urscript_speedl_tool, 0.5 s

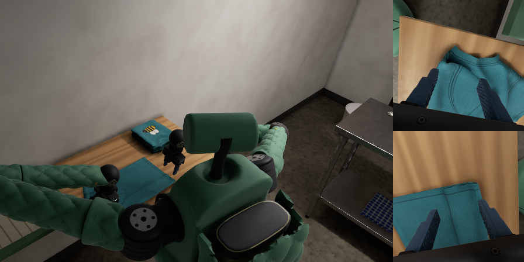R 34 1242 1356, -10 99 9, 72 14 -68, 60. L -233 1242 1073, -10 99 9, -72 -14 68, 60. Camera 2153, 8 59 80, 99 -13 0

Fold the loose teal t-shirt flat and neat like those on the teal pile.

speedl(in_tool([-0.003, -0.177, -0.092, -0.25, 0.01, 0.00]), a=5) # right
rq_move(150) # right
speedl(in_tool([-0.001, 0.178, -0.093, 0.23, 0.00, 0.00]), a=5) # left
rq_move(150) # left
